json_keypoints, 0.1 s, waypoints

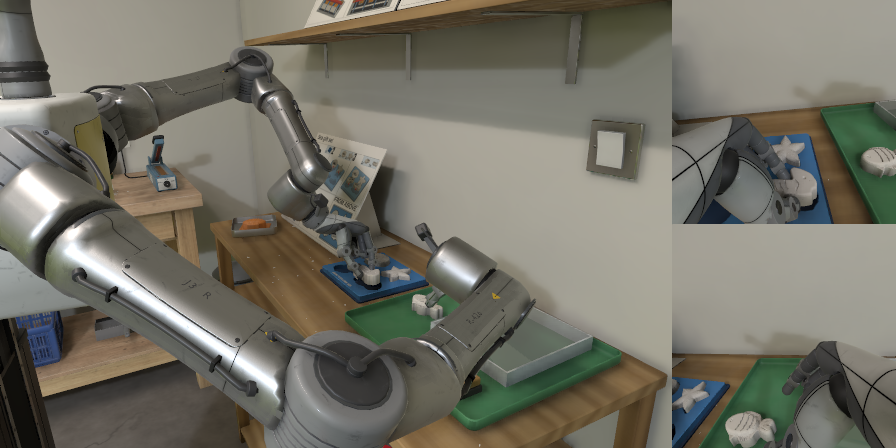R 682 -85 66, -10 70 -71, 99 15 0, 37, tips 13 14 134, 16 87 136, 7 47 80, -11 44 71. L 598 122 48, 18 -43 -88, -91 -40 1, 9, tips 16 -33 133, 17 -69 135, 7 -48 68, -11 -47 60. Base. Camera 252 -810 480, 28 91 -31, 95 -30 -4
{"right": {"points": [694.1, -168.7, 150.7, 653.4, -88.8, 65.9, 709.9, -80.3, 66.1], "thumb": [12.6, 14.0, 134.1], "index": [16.3, 87.5, 135.6], "middle": [6.5, 47.2, 80.0], "ring": [-10.8, 43.7, 70.9]}, "left": {"points": [575.8, 173.6, 153.8, 584.7, 116.1, 47.9, 611.0, 127.7, 47.7], "thumb": [15.8, -33.5, 133.3], "index": [16.9, -68.5, 135.0], "middle": [7.2, -48.4, 67.6], "ring": [-11.0, -46.5, 59.9]}, "base": [0.0, 0.0, 0.000]}

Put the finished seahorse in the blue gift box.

{"right": {"points": [694.0, -168.6, 150.7, 653.8, -88.7, 65.9, 709.5, -80.3, 66.1], "thumb": [12.5, 14.6, 134.1], "index": [16.3, 87.7, 135.6], "middle": [6.2, 47.1, 79.3], "ring": [-10.8, 43.5, 69.7]}, "left": {"points": [575.7, 172.9, 152.7, 589.1, 117.2, 46.8, 607.3, 125.4, 46.7], "thumb": [16.6, -42.4, 131.4], "index": [18.1, -59.6, 132.6], "middle": [7.2, -48.5, 67.5]}, "base": [0.0, 0.7, 0.000]}
